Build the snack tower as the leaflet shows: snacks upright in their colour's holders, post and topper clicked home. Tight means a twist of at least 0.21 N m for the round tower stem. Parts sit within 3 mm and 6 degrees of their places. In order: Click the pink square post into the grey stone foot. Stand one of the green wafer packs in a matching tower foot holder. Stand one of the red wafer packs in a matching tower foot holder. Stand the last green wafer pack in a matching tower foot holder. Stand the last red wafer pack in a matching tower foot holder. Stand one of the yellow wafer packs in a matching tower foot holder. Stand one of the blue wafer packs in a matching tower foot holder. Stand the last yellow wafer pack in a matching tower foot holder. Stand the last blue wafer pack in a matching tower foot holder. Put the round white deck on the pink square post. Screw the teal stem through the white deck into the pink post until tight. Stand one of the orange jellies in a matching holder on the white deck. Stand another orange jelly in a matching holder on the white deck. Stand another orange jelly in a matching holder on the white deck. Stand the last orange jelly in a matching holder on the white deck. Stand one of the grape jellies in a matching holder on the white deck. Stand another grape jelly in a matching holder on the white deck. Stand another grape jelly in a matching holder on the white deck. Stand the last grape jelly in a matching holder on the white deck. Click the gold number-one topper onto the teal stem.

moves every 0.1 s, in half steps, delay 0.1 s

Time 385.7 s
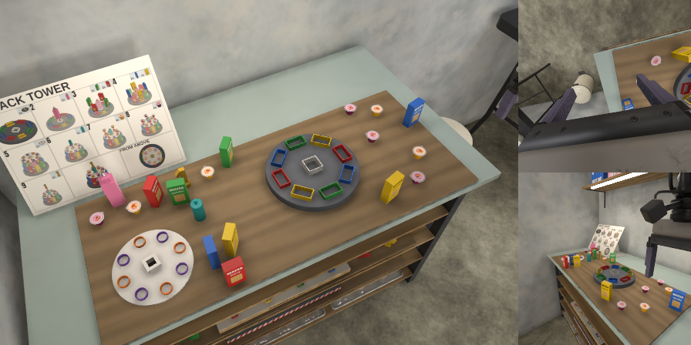C553 R641664414500600500409500459110e709620358

hold
B501501500
B503505500
B506511500
B508516500
B511521500
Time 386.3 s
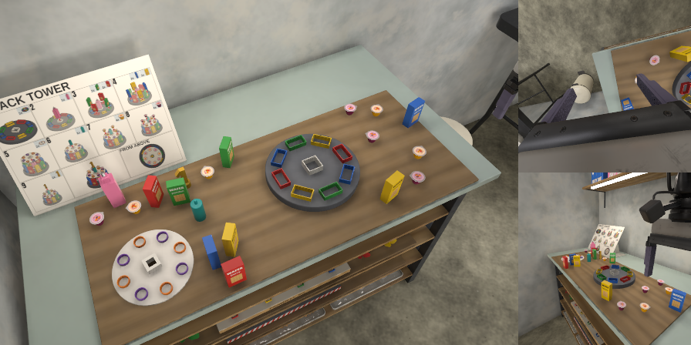C553 R638664414500600500409500459110e707620358

B514525500
B516529500
B518533501
B520536501
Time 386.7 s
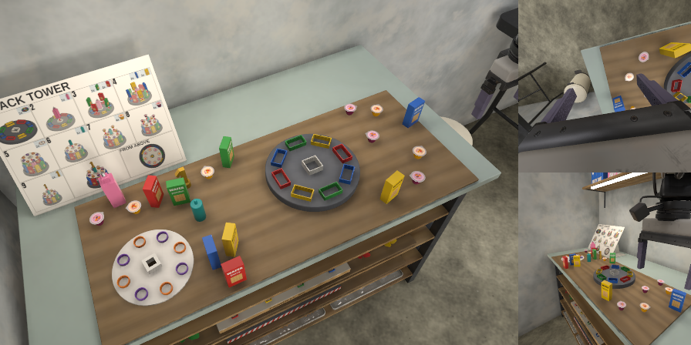C553 R626664415500600500409500459110e695620359

B521539500
B522541500
B523542500
B523542500
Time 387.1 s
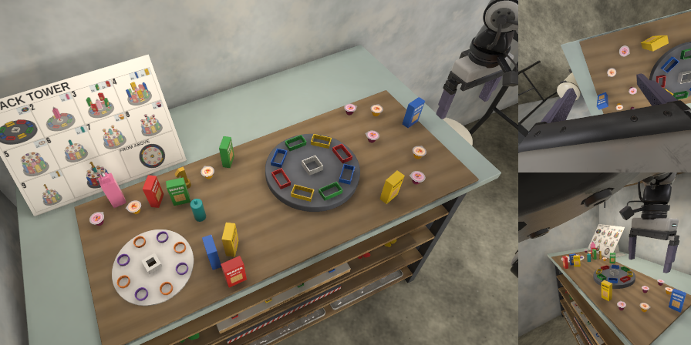C553 R607664416500600500409500458110e676620360

B523542500
B523541501
B522540501
B521539500
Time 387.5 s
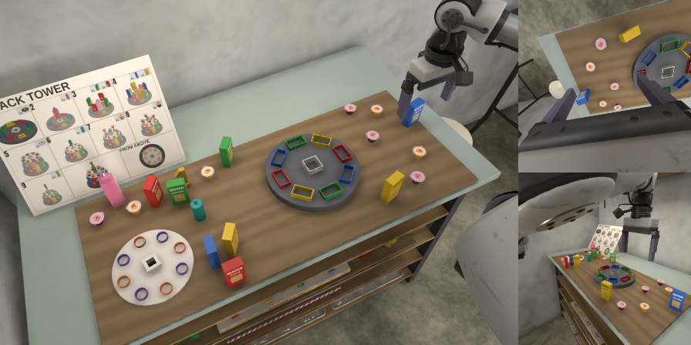C553 R586664418500600500409500458110e655620362

B520536500
B518533500
B516529500
B513525500
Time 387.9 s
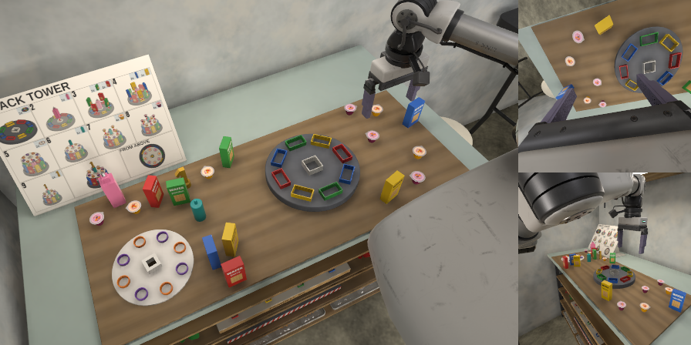C553 R567664419500600500409500458110e636620364

B511520500
B508515500
B506510500
B503505500
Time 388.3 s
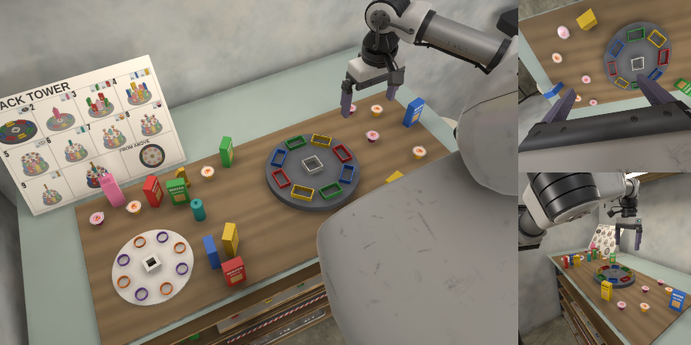C553 R557664420500600500409500458110e626620364

hold
hold
R488496498500502500460
R467494494500506500460
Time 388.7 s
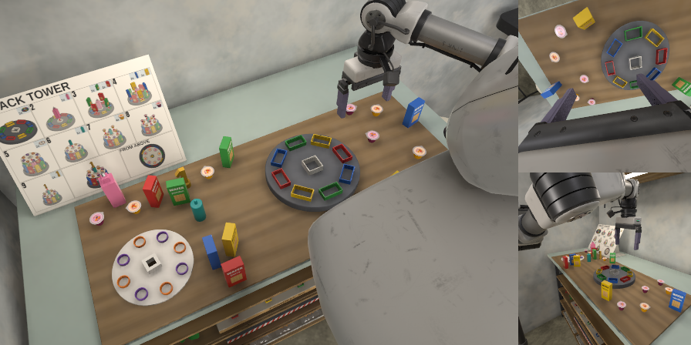C553 R556664420500600500409500458110e624620364

R436498490500516500460
R412504488500524500500
R399510485500528500500
R395512484500530500460e442502562
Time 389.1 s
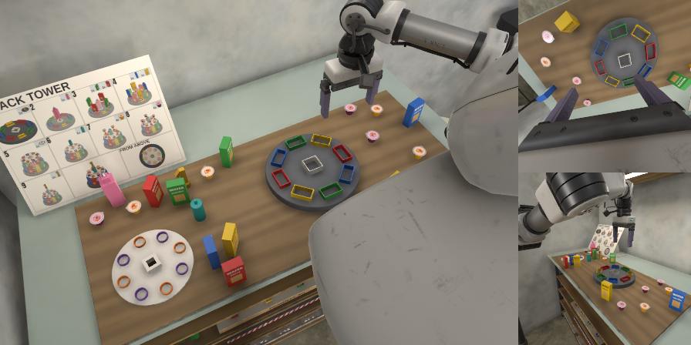C553 R543664418500600500405500469095e618616371

R393514484500530502460e436508563
R393516486500530502500e429500558
R395514486500530500500e423512561
R395514484500530502500e419516557
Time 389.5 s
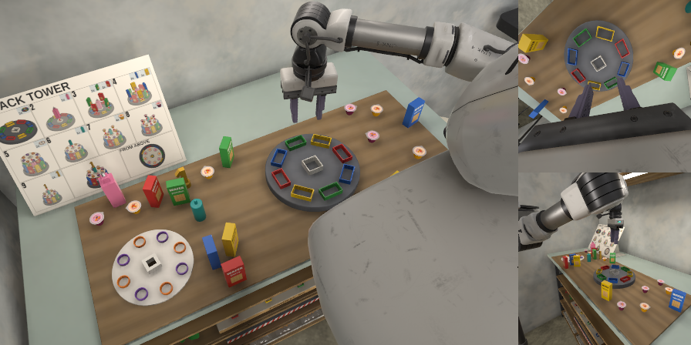C553 R520667415500600500400500491040e603615384

R393516484500530502500
R393514486500530502500e409506542
R393514484500530500500e407520543
R395516484500530500500e404514535
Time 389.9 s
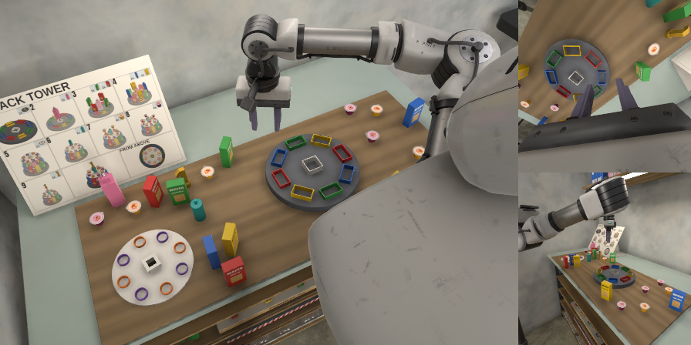C553 R496670412500600500401500514040e584617395

R393516484502530502500
R393514484502530502500
R395514486500532502500
R393514486500532502500
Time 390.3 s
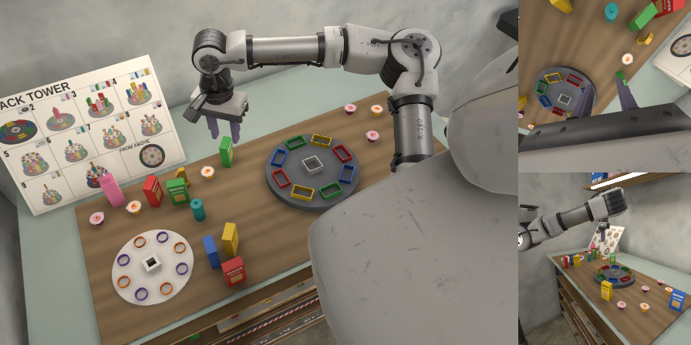C553 R473674408501600500407501536040e562618401

R393514486500530502500
R393512484500530502500
R393512486502530502500
R393514486502530502500
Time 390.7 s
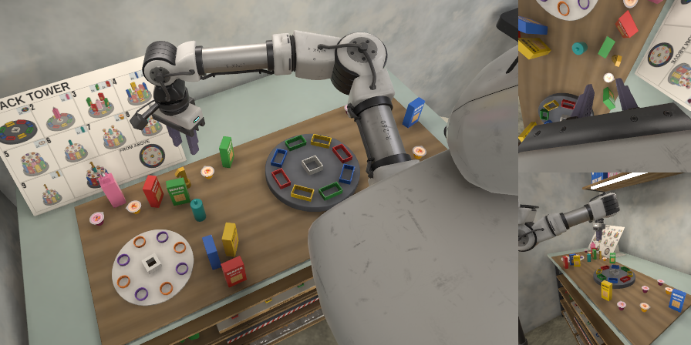C553 R449677405500600499418501557040e539620400

R393514486500530502500
R393514486500530502500
R393514486500530502500
R395512486500528502500
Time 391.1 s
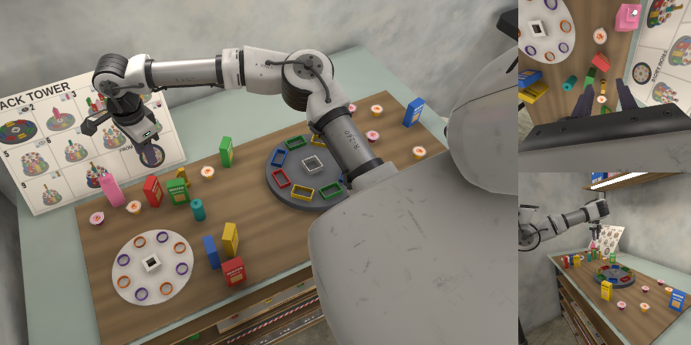C553 R426680401500600500433501575040e515623394

R404512489500526502500
R418510493502524502500
R441506496502516502500
R465504497
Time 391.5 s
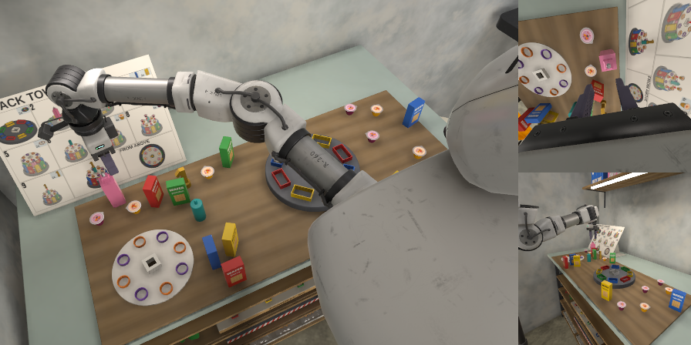C553 R405683398501600500450501587040e493629380

R484502500500502502500
hold
hold
hold
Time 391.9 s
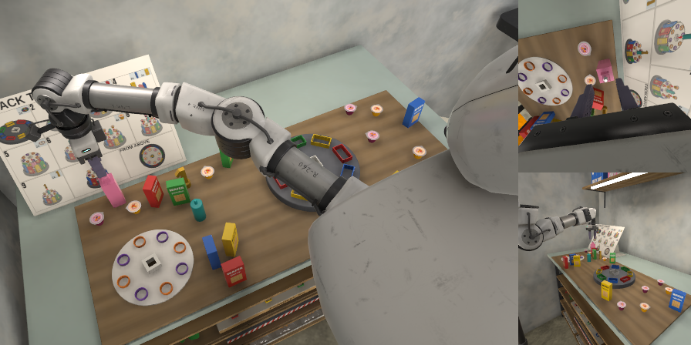C553 R401684398500600500453500588040e488631375

R500512502
R498528502
R498544502
R500548500
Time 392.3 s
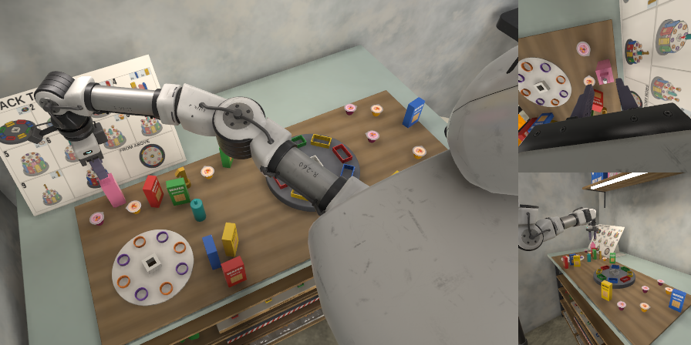C553 R400687398500600500453500588040e488632375

R500540500
R500524502
R500512502
hold
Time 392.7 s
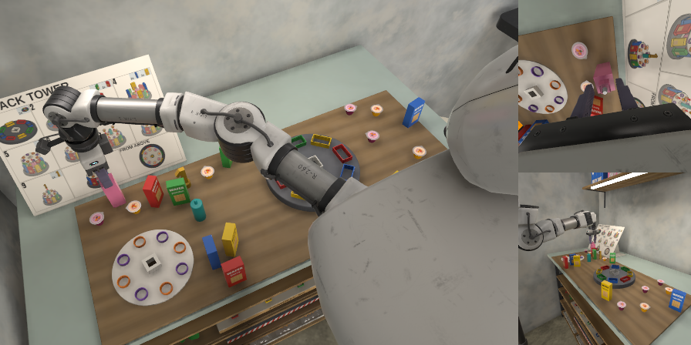C553 R400695398500600500453500588040e488636376

hold
R500500500500500500469
hold
hold
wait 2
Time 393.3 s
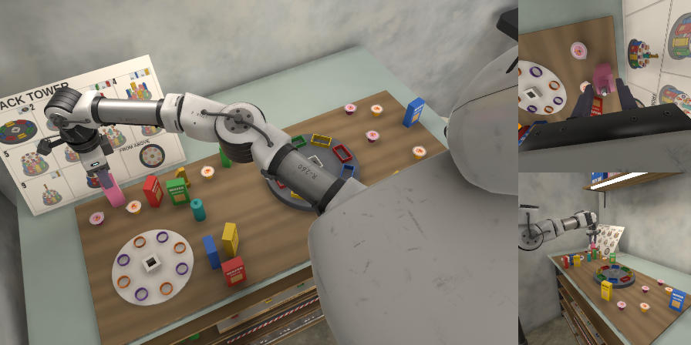C553 R400696398500600500453500588038e488636377

hold
hold
hold
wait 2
R500484500
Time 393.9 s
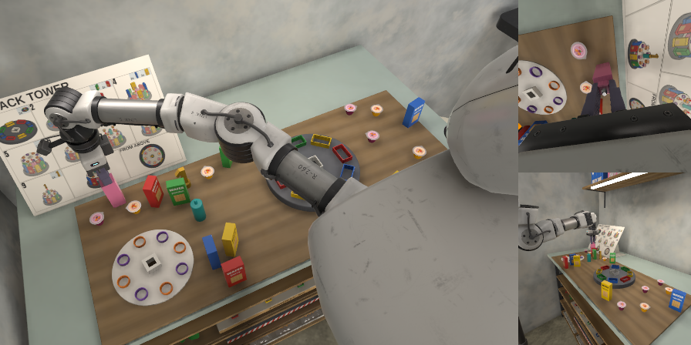C553 R400696398500600500453500588017e488636377

R502464500
R508434499
R520412501500502500500
R541408505
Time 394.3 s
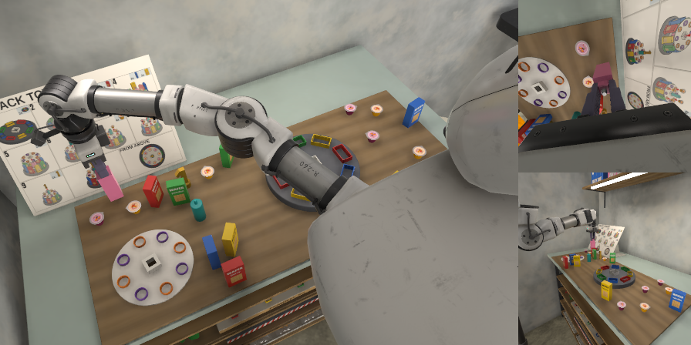C553 R402685398500600500453500588017e489633376

R564418508
R586446513500502498500
R603472515
R609494516
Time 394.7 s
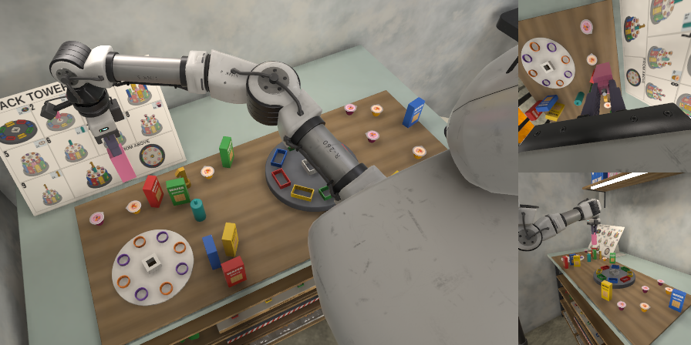C553 R417670401500600501454499589017e503621385

R611506515498502498500
R611512513
R611514515e608506536
R611512515500502498500e607514530
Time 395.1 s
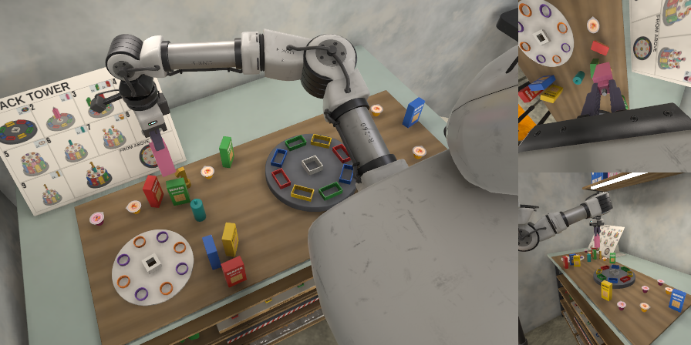C553 R441671404499600501455499589017e528617396

R611512515
R611512515
R611512515
R609512516498502498500
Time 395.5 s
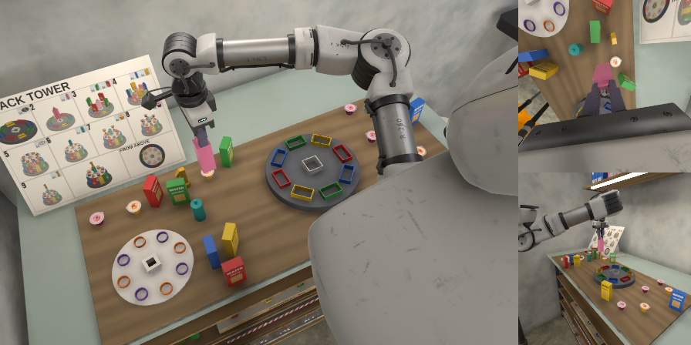C553 R465673407500600501456499590017e552618401

R609512516
R611512515
R611510515
R609510516500502498500
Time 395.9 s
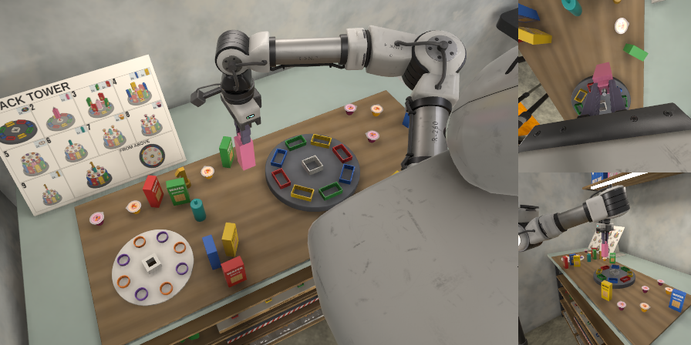C553 R489675410500600500456499590017e575619399

R609512518
R609512518498502500500
R607512516
R597516513
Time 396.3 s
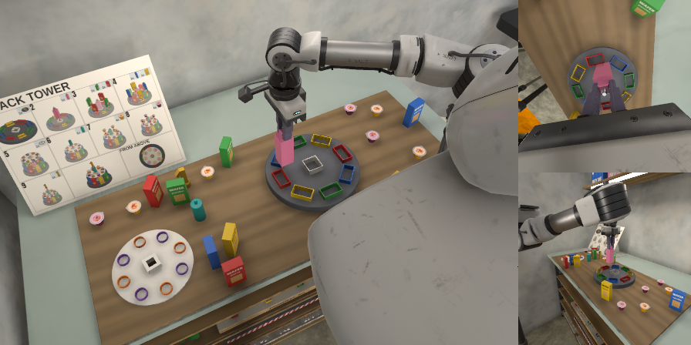C553 R513678414499600500458500591017e597622391

R580520509
R551522507500502498500
R527520504
R510512503
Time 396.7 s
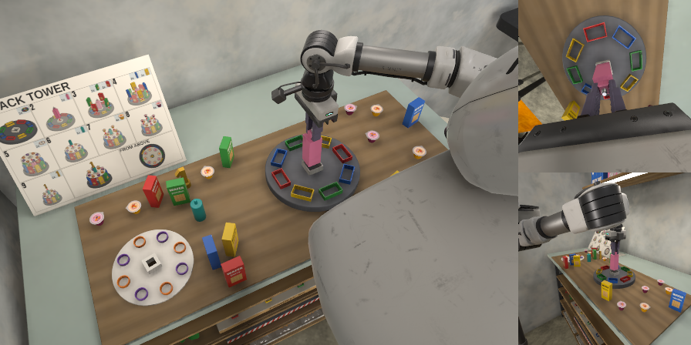C553 R527682416500600500458500591017e610626382

hold
R500498500
hold
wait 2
R500504500
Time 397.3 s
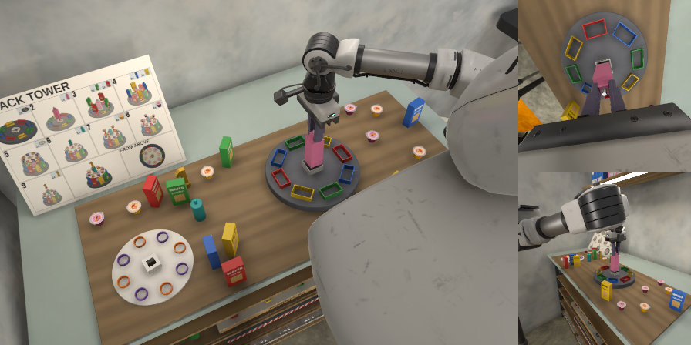C553 R528683416500600500458500591017e611626382

R500512500500498502500
R498518500
R500522500
R500524498
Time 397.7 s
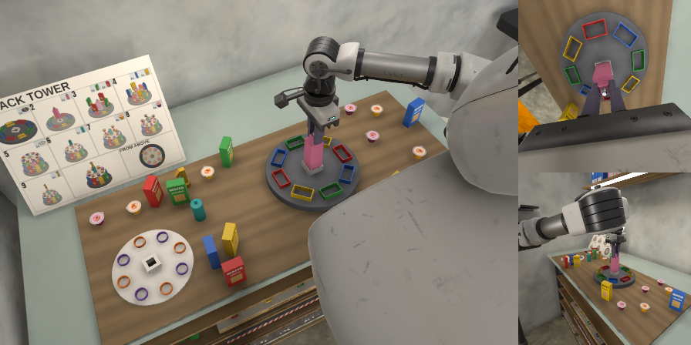C553 R528686416499600500458500591017e612628382

R500526500
R500524500
R500526500
R500530500
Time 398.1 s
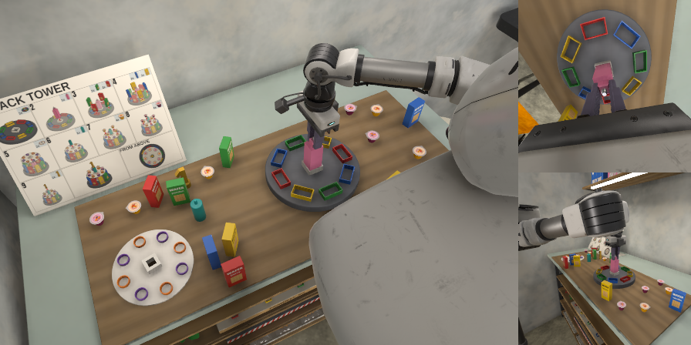C553 R528689416499600500458499591017e612630382

R500534500
hold
hold
R500520500500500500500
R500508500
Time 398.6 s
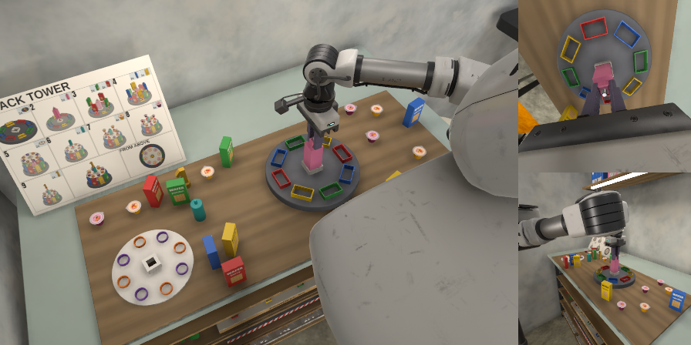C553 R528689416499600500458500591017e612630383

R500500500
R500494500
R500492500
hold
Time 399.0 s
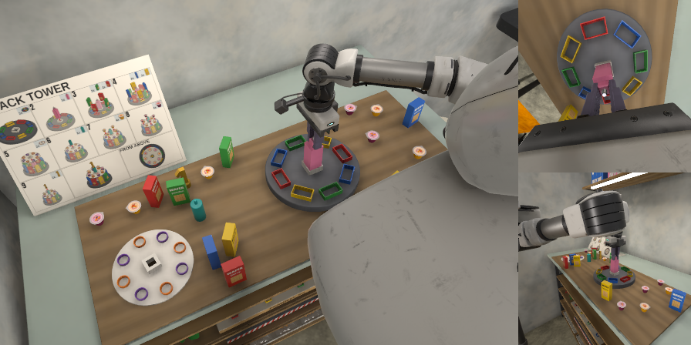C553 R528689416500600500458500591017e612629382

hold
hold
hold
R500496500
R502500500500500500517
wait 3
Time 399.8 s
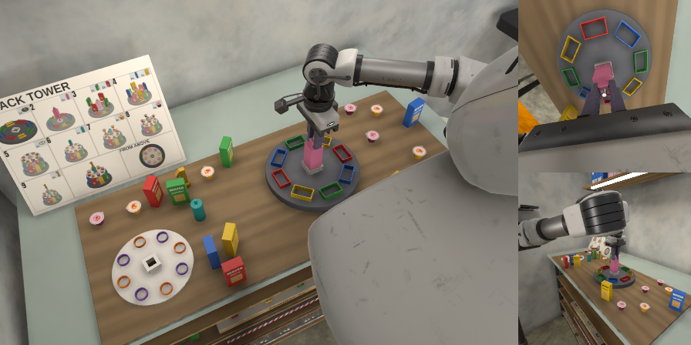C553 R528689416500600500458500591018e612629382

hold
hold
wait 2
R500486500
R498466500500498500500
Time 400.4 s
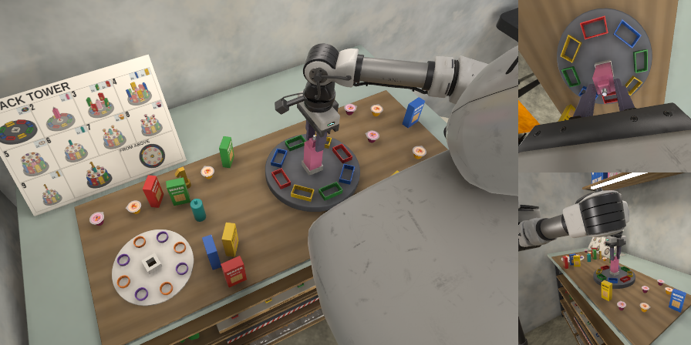C553 R528689416500600500458500591034e612629382

R494440501500490500500
R486426502500482500510
R459442508500472500500
R431472515500466500500
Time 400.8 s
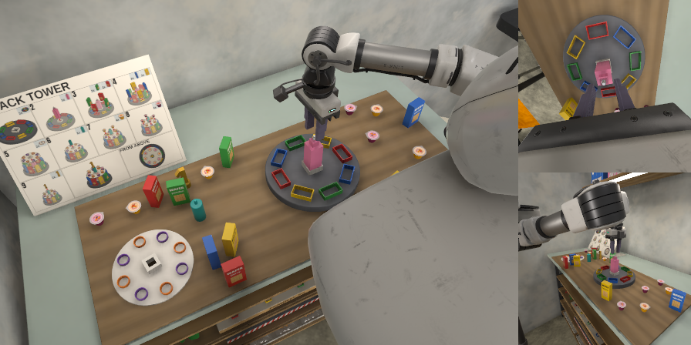C553 R527677416500600500452500587034e610624382

R418506519500464500500
R416530519500464500500
R416538519500464500500
R414540520502464500500
